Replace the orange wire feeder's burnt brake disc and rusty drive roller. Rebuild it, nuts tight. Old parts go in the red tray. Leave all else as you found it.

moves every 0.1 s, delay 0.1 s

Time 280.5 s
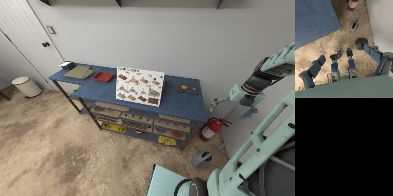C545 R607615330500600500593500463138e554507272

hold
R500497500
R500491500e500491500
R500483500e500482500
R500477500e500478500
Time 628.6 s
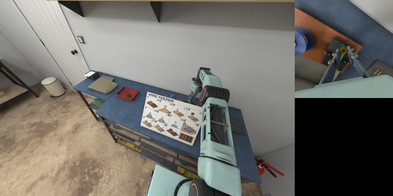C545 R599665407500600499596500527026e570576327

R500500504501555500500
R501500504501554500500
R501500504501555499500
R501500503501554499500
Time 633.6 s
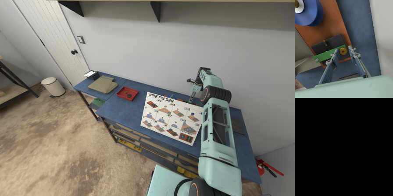C545 R599665408500600500540500592037e572577326

R500499500500446500500
R500500500500446500500
R500501500500445500500
R500500500500453500500
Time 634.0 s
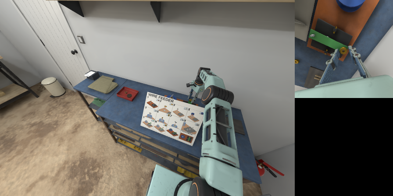C545 R599665408500600500449500586037e574577325

R500500500500467500500
R500500500500480500500
R500500500
hold
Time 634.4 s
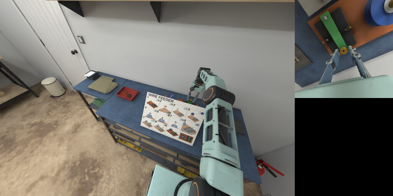C545 R599665408500600500417500556037e575577325

hold
R500500500500500500463
hold
hold
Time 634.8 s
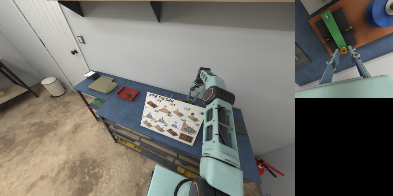C545 R599665408500600500417500555026e575577325

hold
hold
hold
R500500500500502500500
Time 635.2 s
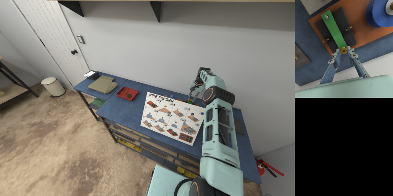C545 R599665408500600500417500555026e575577325

R500500500500509500500
R500500500500519500500
R500500500500535500500
R500500500500548500500
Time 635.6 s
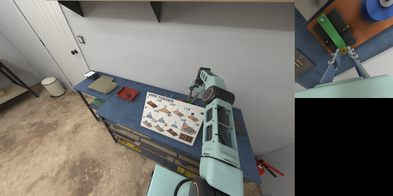C545 R599665408500600500431500572026e574577325

R499500500500554500500
R499500501500554500500
R499500501500555500500
R499500502500555500500
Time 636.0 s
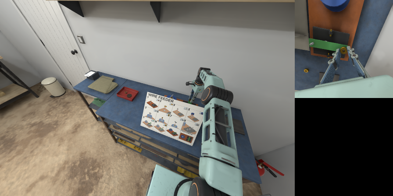C545 R599665408500600500515500599026e573577326

R499500502501555500500
R499500502501554500500
R499500503501555500500
R499500503501555500500
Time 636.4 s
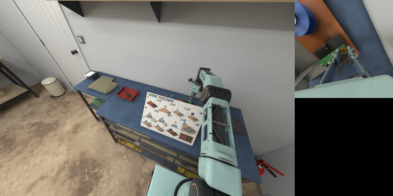C545 R599665407500600499584500555026e571576327

R499500504501555500500
R500500504501555500500
R500500504501555500500
R500500504501554500500
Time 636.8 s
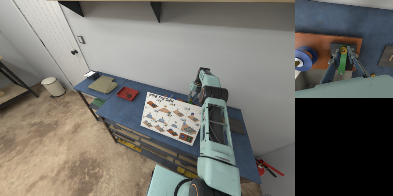C545 R599665407500600499597500474026e569577328

R501500504501554500500
R501500504501554499500
R501500504501555499500
R502500503501555499500
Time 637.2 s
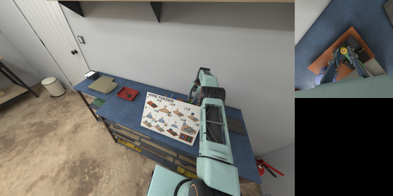C545 R599665407499600499547499412026e568578328

R502500503501555499500
R502500502501555499500
R502500502501554499500
R502500502500554499500
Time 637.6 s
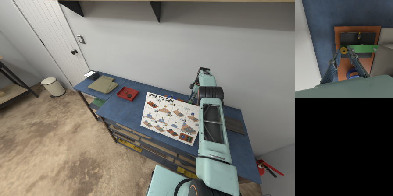C545 R599665408499600499465499406026e567577328

R502500501500555499500
R502500501500556499500
R501500500500555499500
R501500500500553499500
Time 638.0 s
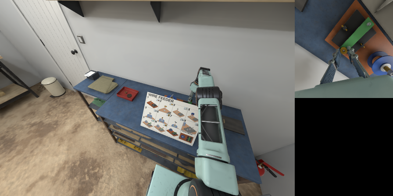C545 R599665408500600499412499453026e566578329

R500500500500542500500
R500500500500527500500
R500500500500513499500
hold
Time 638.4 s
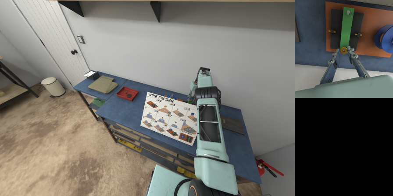C545 R599665408500600500400500506026e565579329

hold
R500500500500500500511
hold
hold
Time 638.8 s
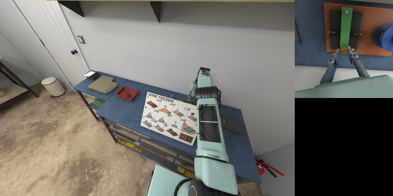C545 R599665408500600500400500506031e565579329

hold
R500500500500499499500
R500500500500491499500
R500500500500480500500
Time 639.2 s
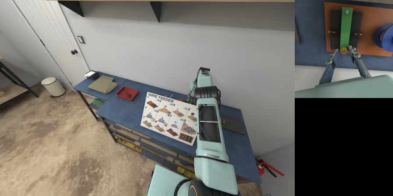C545 R599665408501600500400501501037e564578329

R500500500500465500500
R500500500500452500500
R500500500500447500500
R500500500500446500500e500499500
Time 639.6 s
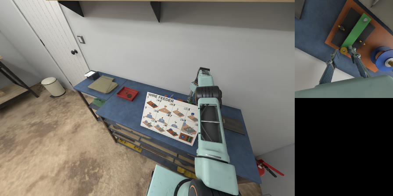C545 R599665408500600500415500448037e565578329

R500500500500446500500
R499500500500444500500
R501500500500445500500
R501500500500446500500
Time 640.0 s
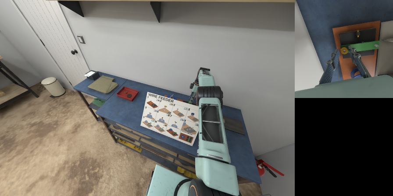C545 R599665408500600500482500402037e566577328

R500500500500446499500
R500499500500446499500
R500499500499445500500
R500500499499445500500
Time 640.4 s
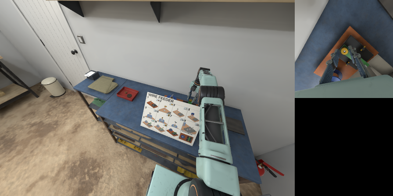C545 R599665408500600500560500420037e567577328

R500501500500445500500
R500500500500445500500
R501500500500446500500
R500500500500446500500
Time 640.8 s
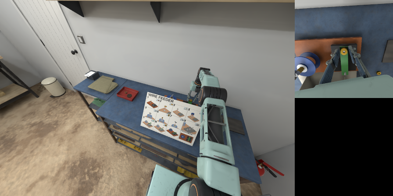C545 R599665408500600500600500491037e569577327

R500499500500445499500
R500500500500446499500
R500500500500445500500
R500500500500445500500
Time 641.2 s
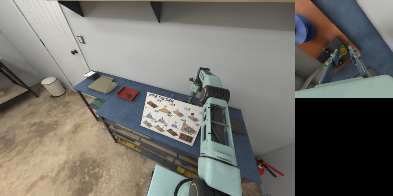C545 R599665408500600500566500575037e571577326

R500500500500445500500
R500500500500444500500
R501501500500446499500
R500500500500445499500
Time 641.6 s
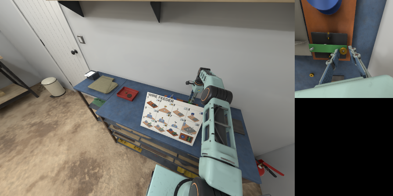C545 R599665408500600500499500600037e573577326

R500499500500445500500
R500500500500447500500
R501501500500459500500
R500500500500473500500
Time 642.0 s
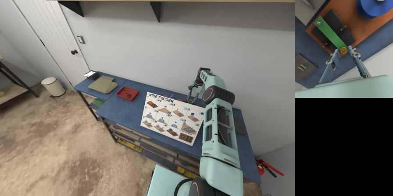C545 R599665408500600500428500569037e574577325

R500500500500487500500
hold
hold
R500500500500500500463
hold
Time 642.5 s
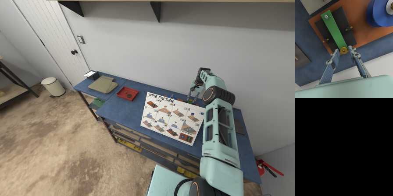C545 R599665408500600500417500556037e575577325

hold
hold
hold
hold
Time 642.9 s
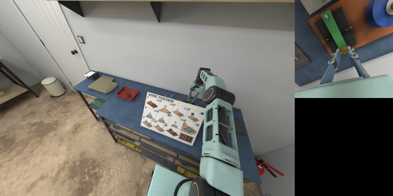C545 R599665408500600500417500556026e575577325

R500500500500502500500
R500500500500509500500
R500500500500519500500
R500500500500535500500
